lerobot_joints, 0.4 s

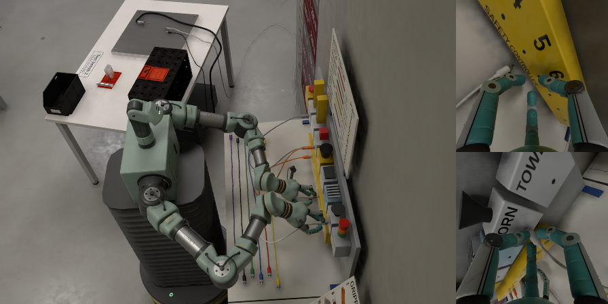R joints 79 51 -76 112 64 -87 -89, 646 -267 1037, 80 -2 -60, -60 2 -80, 15, tips 0 -12 143, 15 8 145, -16 8 145. L joints 71 5 -95 85 47 -95 -59, 644 -50 873, 79 1 -61, 61 1 79, 27, tips 0 21 146, 19 -11 146, -18 -11 147. Torso joints 364. Base. Camera 447 -1101 2553, -7 62 -78, 99 -2 -11
{"right_j1.pos": 79.2, "right_j2.pos": 51.2, "right_j3.pos": -76.0, "right_j4.pos": 112.4, "right_j5.pos": 63.5, "right_j6.pos": -86.7, "right_j7.pos": -88.6, "right_grip.pos": 11, "right_thumb_x.pos": 0.0, "right_thumb_y.pos": -12.0, "right_thumb_z.pos": 143.0, "right_index_x.pos": 15.3, "right_index_y.pos": 8.1, "right_index_z.pos": 144.8, "right_middle_x.pos": -15.7, "right_middle_y.pos": 8.1, "right_middle_z.pos": 144.7, "left_j1.pos": 71.4, "left_j2.pos": 4.8, "left_j3.pos": -95.4, "left_j4.pos": 85.1, "left_j5.pos": 47.0, "left_j6.pos": -95.1, "left_j7.pos": -58.7, "left_grip.pos": 19, "left_thumb_x.pos": 0.0, "left_thumb_y.pos": 20.9, "left_thumb_z.pos": 146.5, "left_index_x.pos": 18.8, "left_index_y.pos": -10.6, "left_index_z.pos": 146.4, "left_middle_x.pos": -18.4, "left_middle_y.pos": -10.9, "left_middle_z.pos": 146.7, "t1.pos": 363.7, "forward.pos": 0.0, "left.pos": 0.0, "turn_left.pos": 0.0}

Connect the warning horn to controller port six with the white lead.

{"right_j1.pos": 71.7, "right_j2.pos": 54.4, "right_j3.pos": -75.5, "right_j4.pos": 120.3, "right_j5.pos": 44.8, "right_j6.pos": -83.3, "right_j7.pos": -82.2, "right_grip.pos": 15, "right_thumb_x.pos": 0.0, "right_thumb_y.pos": -18.1, "right_thumb_z.pos": 145.1, "right_index_x.pos": 16.8, "right_index_y.pos": 9.7, "right_index_z.pos": 145.8, "right_middle_x.pos": -16.2, "right_middle_y.pos": 8.6, "right_middle_z.pos": 145.7, "left_j1.pos": 67.1, "left_j2.pos": 5.2, "left_j3.pos": -99.2, "left_j4.pos": 88.8, "left_j5.pos": 33.7, "left_j6.pos": -99.9, "left_j7.pos": -50.3, "left_grip.pos": 19, "left_thumb_x.pos": 0.0, "left_thumb_y.pos": 20.5, "left_thumb_z.pos": 146.4, "left_index_x.pos": 18.9, "left_index_y.pos": -11.2, "left_index_z.pos": 146.5, "left_middle_x.pos": -19.0, "left_middle_y.pos": -11.3, "left_middle_z.pos": 146.7, "t1.pos": 363.7, "forward.pos": -0.3, "left.pos": 0.0, "turn_left.pos": 0.0}
